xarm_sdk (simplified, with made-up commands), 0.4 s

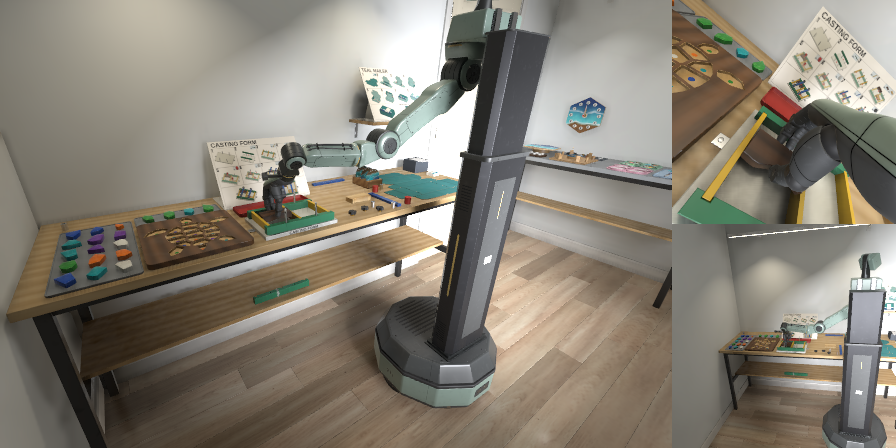R 290 693 60, 5 0 -100, 100 3 5, 38, tips 21 27 149, 30 85 150, 8 84 149, -14 52 67. Base. Camera -779 1112 488, 77 -50 -39, -54 -84 1
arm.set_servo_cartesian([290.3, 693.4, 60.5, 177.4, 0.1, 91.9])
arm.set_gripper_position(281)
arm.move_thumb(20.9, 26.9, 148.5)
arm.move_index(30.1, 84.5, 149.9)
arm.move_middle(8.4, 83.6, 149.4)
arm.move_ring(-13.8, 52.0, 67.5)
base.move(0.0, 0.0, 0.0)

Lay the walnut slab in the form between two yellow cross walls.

arm.set_servo_cartesian([290.3, 693.8, 56.0, 177.4, 0.1, 91.8])
arm.set_gripper_position(172)
arm.move_thumb(23.6, 56.6, 139.9)
arm.move_index(28.4, 68.3, 145.8)
arm.move_middle(7.8, 70.7, 145.1)
